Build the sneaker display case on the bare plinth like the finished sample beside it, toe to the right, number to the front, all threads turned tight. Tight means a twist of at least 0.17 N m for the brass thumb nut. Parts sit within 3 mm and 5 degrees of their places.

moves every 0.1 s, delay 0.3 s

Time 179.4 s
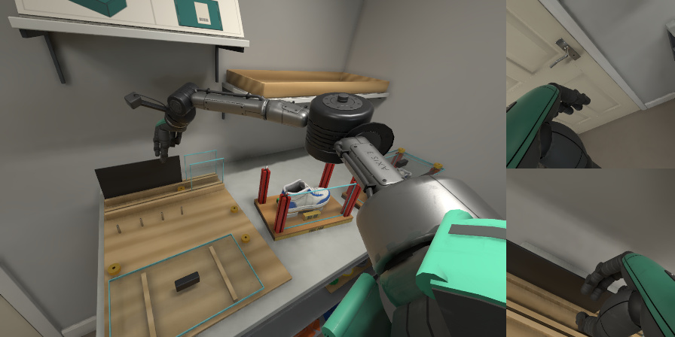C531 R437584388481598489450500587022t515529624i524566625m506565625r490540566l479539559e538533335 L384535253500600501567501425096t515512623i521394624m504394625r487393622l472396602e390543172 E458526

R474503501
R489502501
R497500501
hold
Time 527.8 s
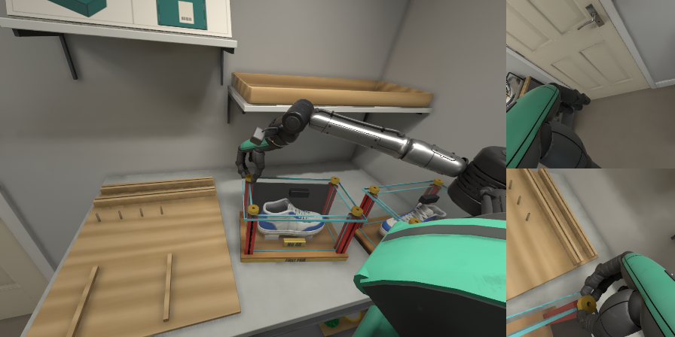C531 R505586372501600499427501569016t515532624i523562624m506564624r490540564l479540557e596543314 L358522230500600501566501425096t515512623i521394624m504394625r487393622l472396602e393540163 E458526

R500498502500519500500t505528488i498489496r500500497l501501498
R501499502500517500500i498490496m498483493r500500497l500500498
R501499501500515500500t508529488l500500498
R501498502500515500500m498483492r500501497l500500498
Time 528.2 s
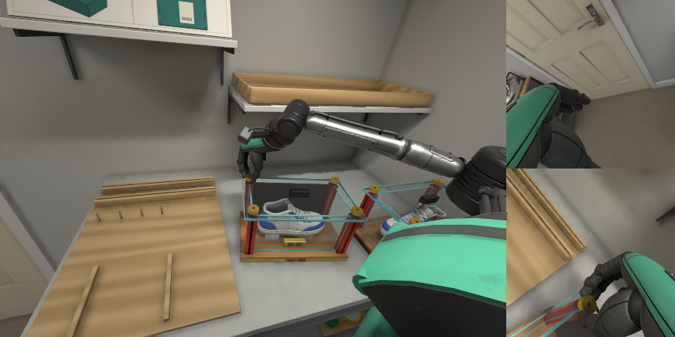C531 R505586372500600500445500583015t512532623i524560624m507564625r490540561l479540555e596543315 L358522230500600501566501425096t515512623i521394624m504394625r487393622l472396602e393540163 E458526

R502499502500512500500
R501499501500508500500
R501498501500506499500t510529488r499501499l500501499
R501498501500505499500
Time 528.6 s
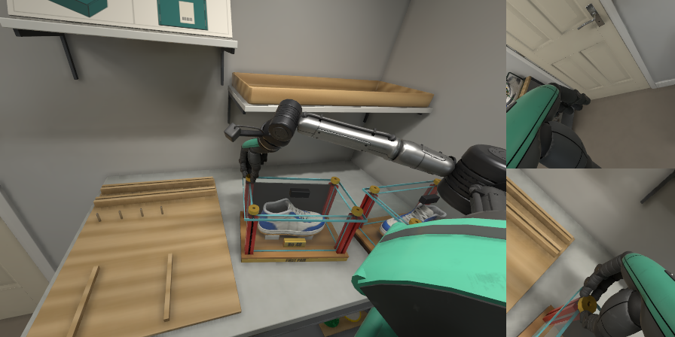C531 R505586372500600499463500593014t511532623i524559624m506564625r490540558l479541552e594544317 L358522230500600501566501425096t515512623i521394624m504394625r487393622l472396602e393540163 E458526

R501498501500505500500
R501499501500505500500t512529488r500502499
R501499501500506500500
R502499501500506500500
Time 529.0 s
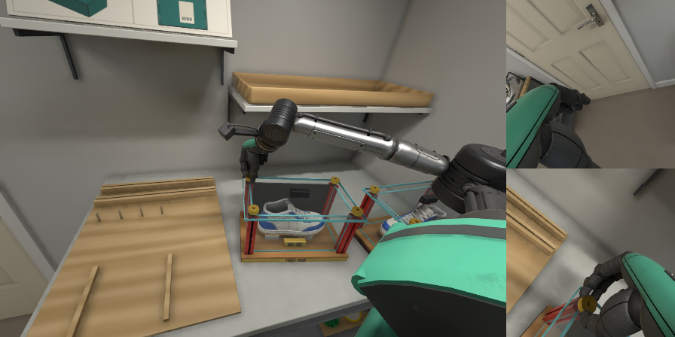C531 R505586372500600500470500595014t510533623i524559624m506564625r490541557l478542551e593544318 L358522230500600501566501425096t515512623i521394624m504394625r487393622l472396602e393540163 E458526

R501499501500506500500
R501499501500506500500t513529487i497490496
R501499501500505500500
R502499501500505500500
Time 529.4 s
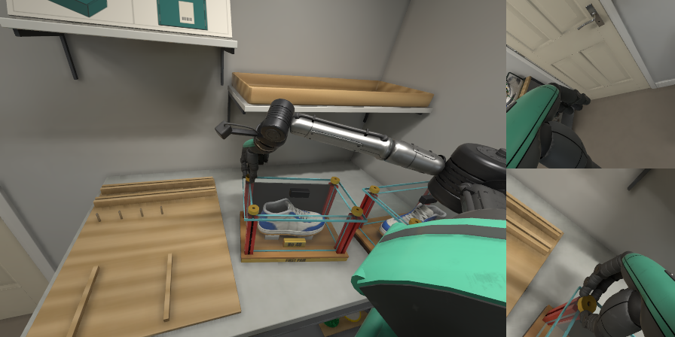C531 R505586372500600500477500597014t511533623i524560624m506564625r490543556l478542551e592544319 L358522230500600501566501425096t515512623i521394624m504394625r487393622l472396602e393540163 E458526

R502499501500506500500
R501499501500506499500
R501499501500506499500
R502499501500505500500
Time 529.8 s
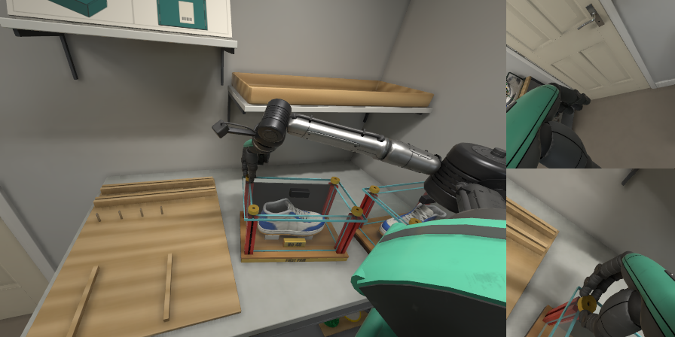C531 R505586372500600500483500599014t512533623i524560624m506564625r490543556l478542551e591544319 L358522230500600501566501425096t515512623i521394624m504394625r487393622l472396602e393540163 E458526

R502499501500506500500t513529487
R502499501500506500500
R501500500500499500500
hold
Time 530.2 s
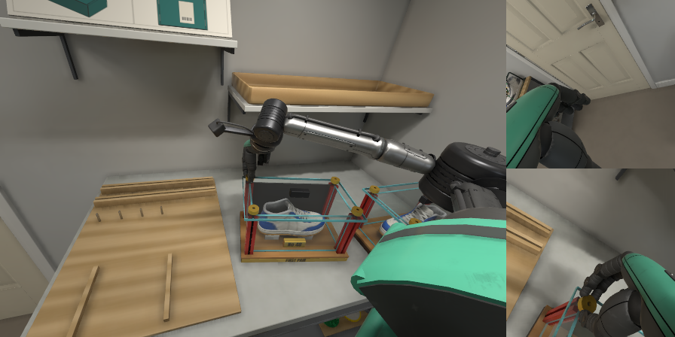C531 R505586372500600500490500599015t513533623i524560624m506564625r490543556l478542551e589545321 L358522230500600501566501425096t515512623i521394624m504394625r487393622l472396602e393540163 E458526

hold
R501500500500501500500
hold
Rt510525490i498490496m499486493
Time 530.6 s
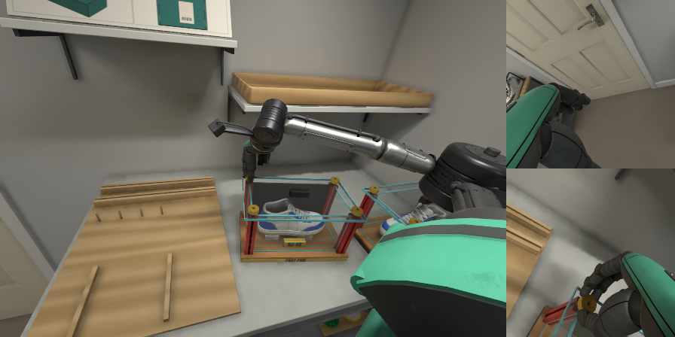C531 R505586372500600500489500599015t515533624i524560624m506564625r490543556l478542551e589545321 L358522230500600501566501425096t515512623i521394624m504394625r487393622l472396602e393540163 E458526

Rt504511497i499496499m500494498
R500499500t500499500i500501500m501500500
Rt500499500m501501500
Rt501498500i500502500m500501500
Rt501498500i500502500m500502500
Rt501496500i500505500m500504500
Rt501491500i500510501m500509500r500499502l501498503
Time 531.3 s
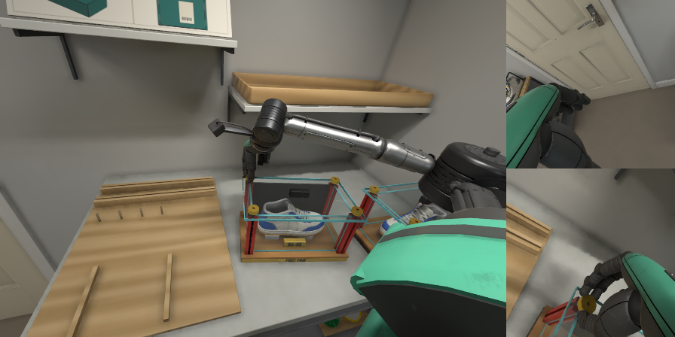C531 R505585372500600500490500599018t514531624i525562624m506566625r490543556l478542551e589545321 L358522230500600501566501425096t515512623i521394624m504394625r487393622l472396602e393540163 E458526

Ri499511501m500506500r500498506l501498506
Ri499505501m500503500r500498504l500499504
Rt500499500m500499500r500497504l500499502
R500499500r500499505l500500502
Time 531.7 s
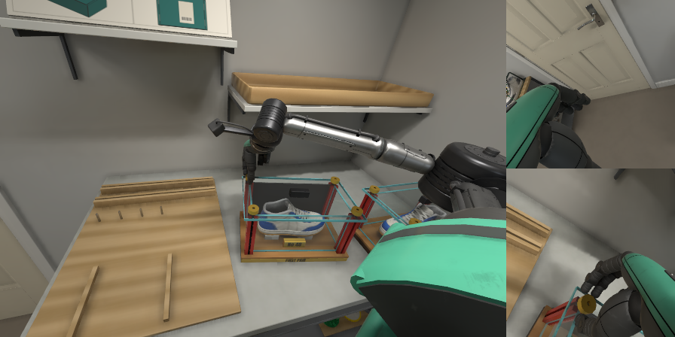C531 R505585372500600500490500600032t515524624i525569625m506572625r490542557l479540552e589545321 L358522230500600501566501425096t515512623i521394624m504394625r487393622l472396602e393540163 E458526

hold
Rl500500502
R501498500l500500502
R501494500r500500501
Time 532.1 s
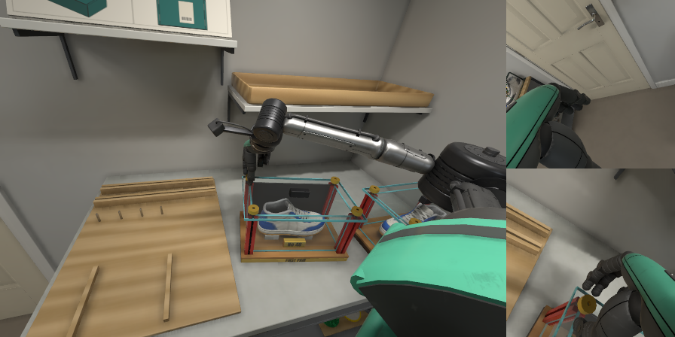C531 R505585372500600500490500600036t515521624i524572626m506572625r490540563l479539557e589545321 L358522230500600501566501425096t515512623i521394624m504394625r487393622l472396602e393540163 E458526

R501489500
R505484500
R513480500
R525478501
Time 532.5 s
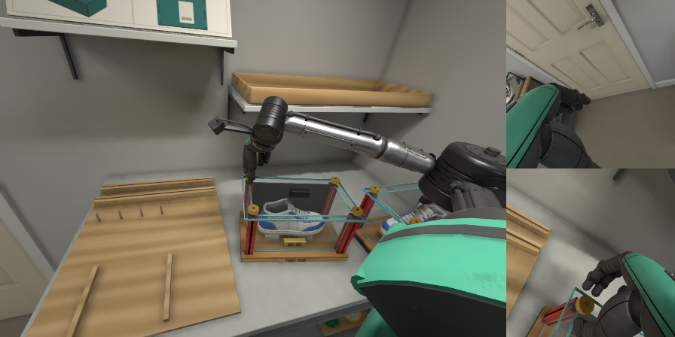C531 R505584372500600500490500600036t515522624i524572626m506572625r490540566l478539559e589545321 L358522230500600501566501425096t515512623i521394624m504394625r487393622l472396602e393540163 E458526

R536477500
R541478500
R540480500
R531486500
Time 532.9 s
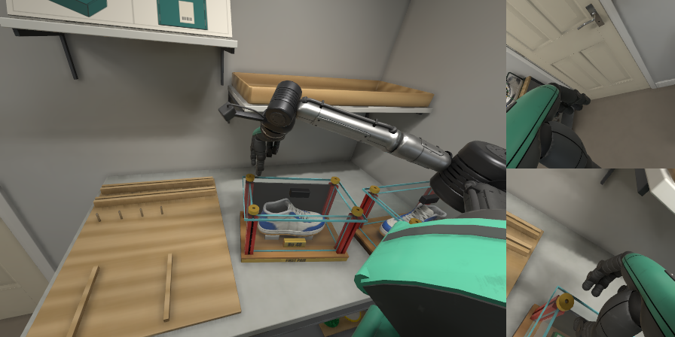C531 R512576372500600500490500600036t515522624i524572626m506572625r490540566l478539559e592543318 L358523230500600501566501425096t515512623i521394624m504394625r487393622l472396602e393540163 E458526

R521492501499500500500
R511497501
hold
hold
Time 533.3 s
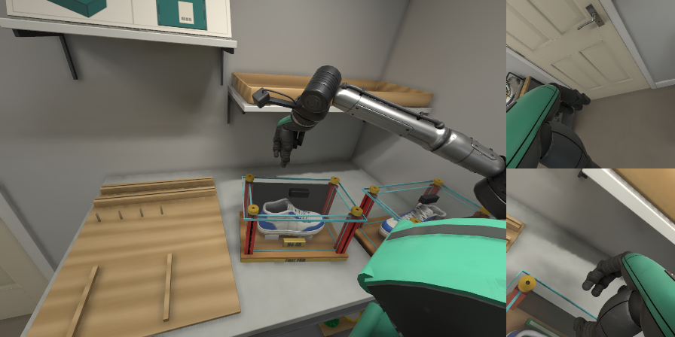C531 R526569373500600500490500599036t515522624i524572626m506572625r490540566l478539559e601541308 L358522230500600501566501425096t515512623i521394624m504394625r487393622l472396602e393540163 E458526

hold
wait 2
B497504494
R500499500 B491511482
B484521467
